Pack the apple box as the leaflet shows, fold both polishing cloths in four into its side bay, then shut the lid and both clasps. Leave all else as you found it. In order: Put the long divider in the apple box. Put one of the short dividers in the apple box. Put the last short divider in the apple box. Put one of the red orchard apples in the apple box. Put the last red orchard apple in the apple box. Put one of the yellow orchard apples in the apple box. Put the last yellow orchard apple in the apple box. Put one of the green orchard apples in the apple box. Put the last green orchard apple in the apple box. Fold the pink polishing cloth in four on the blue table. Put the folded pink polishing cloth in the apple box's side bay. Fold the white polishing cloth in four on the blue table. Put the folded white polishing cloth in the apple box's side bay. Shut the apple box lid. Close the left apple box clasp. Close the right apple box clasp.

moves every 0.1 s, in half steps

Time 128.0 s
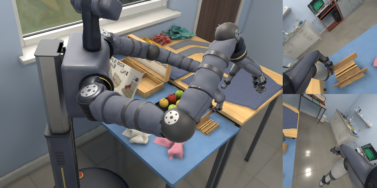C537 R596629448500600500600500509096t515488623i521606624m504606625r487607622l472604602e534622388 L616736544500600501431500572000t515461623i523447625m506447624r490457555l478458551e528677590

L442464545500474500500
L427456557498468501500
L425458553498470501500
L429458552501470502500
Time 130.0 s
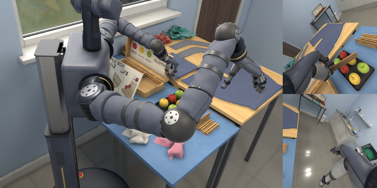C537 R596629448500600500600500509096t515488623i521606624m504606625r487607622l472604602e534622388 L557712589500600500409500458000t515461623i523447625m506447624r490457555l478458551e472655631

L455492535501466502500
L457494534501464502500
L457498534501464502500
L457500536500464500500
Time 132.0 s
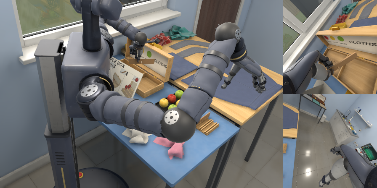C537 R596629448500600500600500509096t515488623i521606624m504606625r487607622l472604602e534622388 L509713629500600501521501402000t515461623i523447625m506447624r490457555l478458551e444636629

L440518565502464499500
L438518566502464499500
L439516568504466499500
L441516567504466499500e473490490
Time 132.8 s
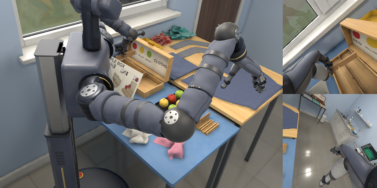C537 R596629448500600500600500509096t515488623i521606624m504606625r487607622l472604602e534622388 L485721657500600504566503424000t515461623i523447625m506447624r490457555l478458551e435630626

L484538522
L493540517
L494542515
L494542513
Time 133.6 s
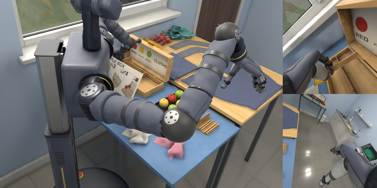C537 R596629448500600500600500509096t515488623i521606624m504606625r487607622l472604602e534622388 L481739664500600504567503426000t515461623i523447625m506447624r490457555l478458551e443636629

hold
hold
hold
hold
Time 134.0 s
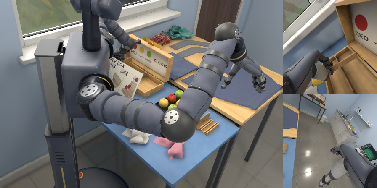C537 R596629448500600500600500509096t515488623i521606624m504606625r487607622l472604602e534622388 L481740664500600504567503426000t515461623i523447625m506447624r490457555l478458551e443636629

L500500500
L500504500
L498508501
L498508501
L498506501
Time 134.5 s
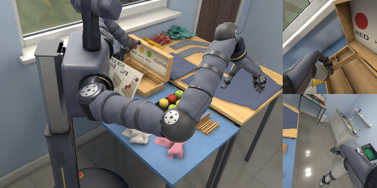C537 R596629448500600500600500509096t515488623i521606624m504606625r487607622l472604602e534622388 L481741664500600504567503426000t515461623i523447625m506447624r490457555l478458551e444637629

L500506500
L500508500
L501508502
L500508500
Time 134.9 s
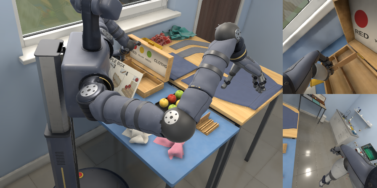C537 R596629448500600500600500509096t515488623i521606624m504606625r487607622l472604602e534622388 L481743665500600504567503426000t515461623i523447625m506447624r490457555l478458551e445638630

L500508500
L500508500
L500508500
L499508498
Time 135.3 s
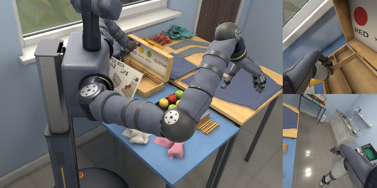C537 R596629448500600500600500509096t515488623i521606624m504606625r487607622l472604602e534622388 L481745665500600504567503426000t515461623i523447625m506447624r490457555l478458551e446639630

L500508500
L500506500
L500506500
L500506500
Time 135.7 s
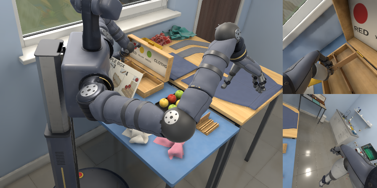C537 R596629448500600500600500509096t515488623i521606624m504606625r487607622l472604602e534622388 L481747665500600504567503426000t515461623i523447625m506447624r490457555l478458551e447639630

L500504500t502477490
L500502500
hold
hold
hold
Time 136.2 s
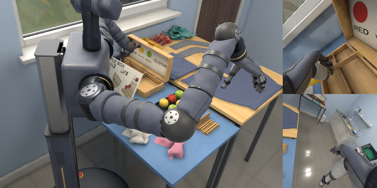C537 R596629448500600500600500509096t515488623i521606624m504606625r487607622l472604602e534622388 L481747665500600504567503426000t515461624i523448625m506447624r490457555l478458551e447640630

L500504500
L500508500
L500508500
L500508500
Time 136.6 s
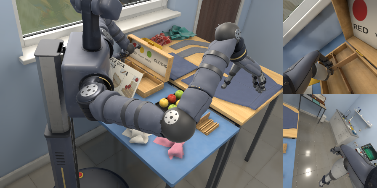C537 R596629448500600500600500509096t515488623i521606624m504606625r487607622l472604602e534622388 L481749665500600504567503426000t515461624i523448625m506447624r490457555l478458551e448640631

L499508498
L497508499
L498508501
L500510500
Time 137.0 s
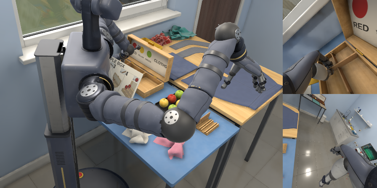C537 R596629448500600500600500509096t515488623i521606624m504606625r487607622l472604602e534622388 L481751665500600504567503426000t515461624i523448625m506447624r490457555l478458551e449641631

L500510500
L500508500
L500508500
L500508500
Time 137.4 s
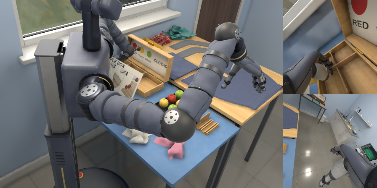C537 R596629448500600500600500509096t515488623i521606624m504606625r487607622l472604602e534622388 L481753665500600504567503426000t515461624i523448625m506447624r490457555l478458551e450643631

L500508500
L500508500
hold
hold
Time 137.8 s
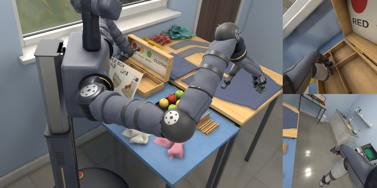C537 R596629448500600500600500509096t515488623i521606624m504606625r487607622l472604602e534622388 L481754665500600504567503426000t515461624i523448625m506447624r490457555l478458551e451643631

L502504499
hold
Lt502482493i498510496m499508496
L500502500t501494498i500504499m500503499
L500500500t500501500i500499500m500499500
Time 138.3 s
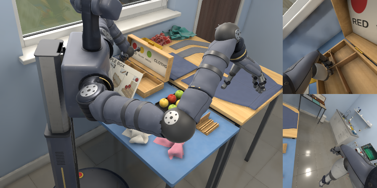C537 R596629448500600500600500509096t515488623i521606624m504606625r487607622l472604602e534622388 L481754665500600504567503426000t515461624i523447625m506447624r490457555l478458551e451643631

Lt500502500i500498500m500498500
Lt500503500i500497500m500497500
Lt500503500i500496500m500496500
Lt500504500i500494500m500495500r500502504l501502503
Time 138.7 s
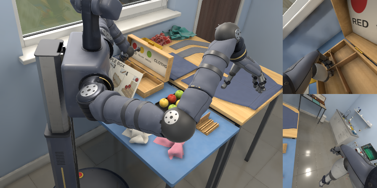C537 R596629448500600500600500509096t515488623i521606624m504606625r487607622l472604602e534622388 L481754665500600504567503426006t515465624i523444625m506444624r490457555l478458551e451643631

Li500495500m500496500l500501503
Lm500497501r500502507l500501504
L500496500r500500504l500501502
L500482500r500500502l500500502
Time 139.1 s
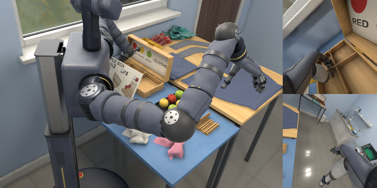C537 R596629448500600500600500509096t515488623i521606624m504606625r487607622l472604602e534622388 L481753665500600504567503426014t515468624i523439625m506439625r490459562l478460555e451643631

L499464498r500500502l501502503
L501448496
L503438490r500500502l501501503
L507424483r500500502e455468486
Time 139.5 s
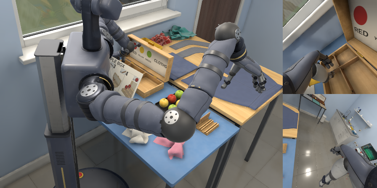C537 R596629448500600500600500509096t515488623i521606624m504606625r487607622l472604602e534622388 L481743664500600504567503426014t515468624i523439625m506439625r490459564l479462558e445638630

L509412476e452468483
L515412469r500501501e456472483
L521420463500504500500
L536442452498518501500
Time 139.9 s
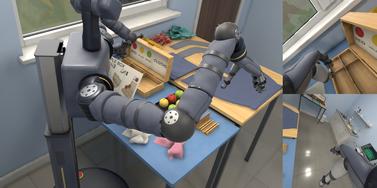C537 R596629448500600500600500509096t515488623i521606624m504606625r487607622l472604602e534622388 L485725657500600505566503425014t515468624i523439625m506439625r490460566l479461560e436632626

L551464440496532501500
L561478432496538501500
L565482431498538501500
L565482431498536501500
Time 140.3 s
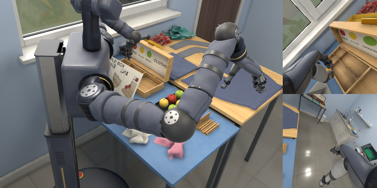C537 R596629448500600500600500509096t515488623i521606624m504606625r487607622l472604602e534622388 L497718643500600503545502411014t515468624i523439625m506439625r490460566l479461560e438632627

L564482429496536501500
L564484429496538501500
L563484432496538501500
L560488439498538501500
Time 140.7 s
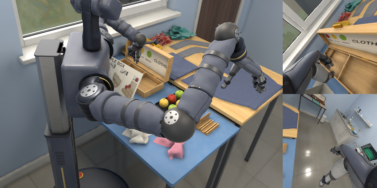C537 R596629448500600500600500509096t515488623i521606624m504606625r487607622l472604602e534622388 L511715628500600501518501402014t515468624i523439625m506439625r490460566l479461560e446637630

L554492448498538501500
L548496456498538501500
L543500460499536498500
L543500464499536498500
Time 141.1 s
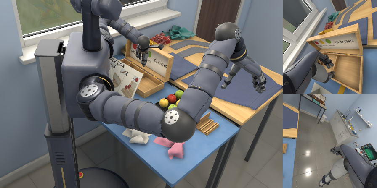C537 R596629448500600500600500509096t515488623i521606624m504606625r487607622l472604602e534622388 L521714618499600500490500400014t515468624i523439625m506439625r490460566l479461560e452642631

L543502464500538500500
L543502464500538500500
L545502464499538498500
L545500464499538498500
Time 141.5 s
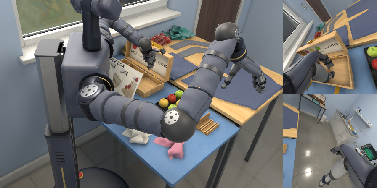C537 R596629448500600500600500509096t515488623i521606624m504606625r487607622l472604602e534622388 L530714611499600500466500406014t515468624i523439625m506439625r490460566l479461560e457646632

L543502464500536500500
L543502466500536500500
L543502464500538500500
L543500464499538498500
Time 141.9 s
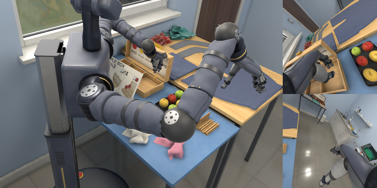C537 R596629448500600500600500509096t515488623i521606624m504606625r487607622l472604602e534622388 L540714603499600501438500421014t515468624i523439625m506439625r490460566l479461560e463650632

L543500464499536498500
L543502466500536500500
L545504464500538500500
L546506463499538498500
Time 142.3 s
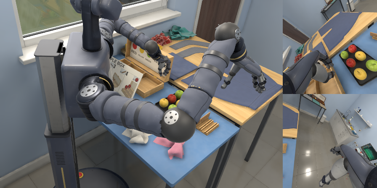C537 R596629448500600500600500509096t515488623i521606624m504606625r487607622l472604602e534622388 L550715595499600501419500441014t515468624i523439625m506439625r490460566l479461560e468654632

L546510463499538498500
L549510464500536500500e535510497
L549510464500536500500e536514494
L548510462499538498500e533516493
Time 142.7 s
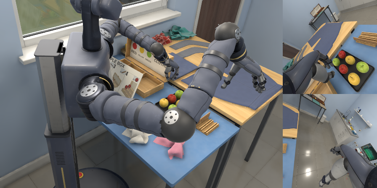C537 R596629448500600500600500509096t515488623i521606624m504606625r487607622l472604602e534622388 L560717587499600501406500466014t515468624i523439625m506439625r490460566l479461560e476657630

L546514463498538501500
L549510464500538500500
L548512462499536498500
L548512462499536498500
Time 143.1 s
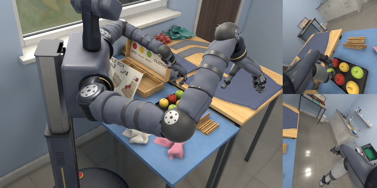C537 R596629448500600500600500509096t515488623i521606624m504606625r487607622l472604602e534622388 L571720579499600501400499494014t515468624i523439625m506439625r490460566l479461560e484661628

L548512462499538498500
L549510464500538500500
L549512464500536500500
L550516462499536498500
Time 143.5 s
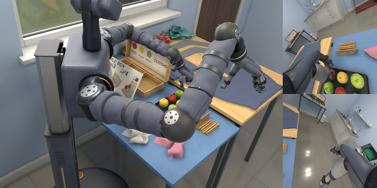C537 R596629448500600500600500509096t515488623i521606624m504606625r487607622l472604602e534622388 L581723571499600501402499522014t515468624i523439625m506439625r490460566l479461560e494665624

L554520460499538498500
L558526459500538500500
L562534458500538500500
L563536457499538498500
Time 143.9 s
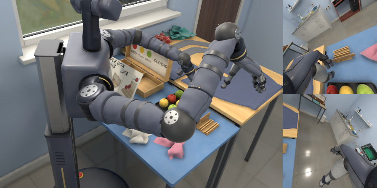C537 R596629448500600500600500509096t515488623i521606624m504606625r487607622l472604602e534622388 L594728562499600500412499548014t515468624i523439625m506439625r490460566l479461560e507669616

L563536457499536498500
L558536459499536498500
L551538463501534497500
L536542475502520499500
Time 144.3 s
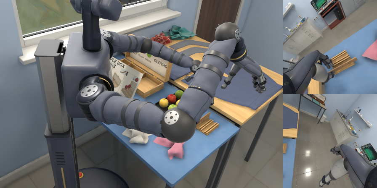C537 R596629448500600500600500509096t515488623i521606624m504606625r487607622l472604602e534622388 L607736553500600500428500570014t515468624i523439625m506439625r490460566l479461560e520675602

L520544485
L510544492499502498500e511516477
L507540496
L503524497
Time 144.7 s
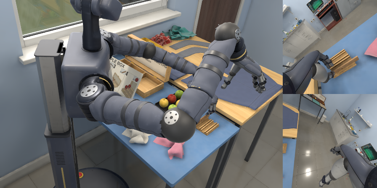C537 R596629448500600500600500509096t515488623i521606624m504606625r487607622l472604602e534622388 L610746550500600500431500572014t515468624i523439625m506439625r490460566l479461560e523679596

hold
L500500500
hold
L498502501
L498506501
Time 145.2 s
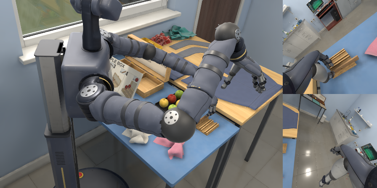C537 R596629448500600500600500509096t515488623i521606624m504606625r487607622l472604602e534622388 L610747550500600500431500572014t515468624i523439625m506439625r490460566l479461560e523679595

L500510500
L500510500
L500510500
L500510500
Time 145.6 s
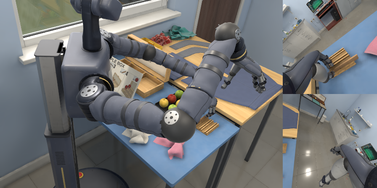C537 R596629448500600500600500509096t515488623i521606624m504606625r487607622l472604602e534622388 L610749550500600500431500572014t515468624i523439625m506439625r490460566l479461560e523681595

L500512500
L500512500
L500510500
L500510500
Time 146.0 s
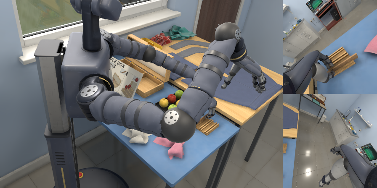C537 R596629448500600500600500509096t515488623i521606624m504606625r487607622l472604602e534622388 L610752550500600500431500572014t515468624i523439625m506439625r490460566l479461560e523682594

L498512501
L498512501
L500510500
hold
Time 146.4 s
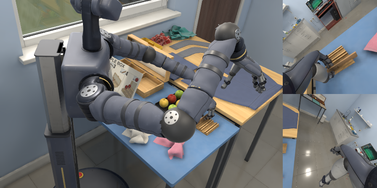C537 R596629448500600500600500509096t515488623i521606624m504606625r487607622l472604602e534622388 L610754550500600500431500572014t515468624i523439625m506439625r490460566l479461560e523683593

hold
L500500500
hold
Lt500497501i500504500m500504500
Li500505500m500505500
Lt500496500i500505500m500505500
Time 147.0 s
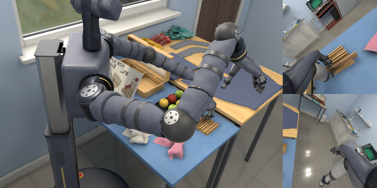C537 R596629448500600500600500509096t515488623i521606624m504606625r487607622l472604602e534622388 L610754550500600500431500572009t515466625i523442626m506442626r490460566l479461560e523683592

Lt500494500i500506500m500505500
Lt500494500i500506500m500505500
Lt500495500m500505500
Lt501490496i499505497m500504497r500500499l500500499
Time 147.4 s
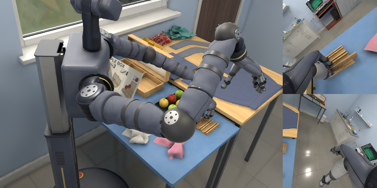C537 R596629448500600500600500509096t515488623i521606624m504606625r487607622l472604602e534622388 L610754550500600500431500572001t515463625i524447626m506447626r490460566l479461560e523683592

Lt503479491i497509495m499508494r500500497l500500498
Lt504471486i496513494m499512492l501500497
Lt504473487i497514494r500500497
Li497515494m499513493r500500497l501499497
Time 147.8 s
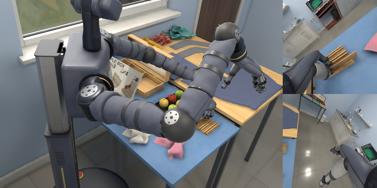C537 R596629448500600500600500509096t515488623i521606624m504606625r487607622l472604602e534622388 L610755550500600500431500572000t515460624i523447626m507447625r490460563l479461557e523683592

Lr500500497
Lt503474488r500500497l500500498
Lr500500497l500500498
hold
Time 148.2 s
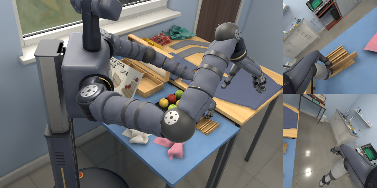C537 R596629448500600500600500509096t515488623i521606624m504606625r487607622l472604602e534622388 L610754550500600500431500572000t515460624i521447626m509447625r490460559l479460553e523683592

L500498500
L500488500r500499498l500499498
L500478500
L498470501
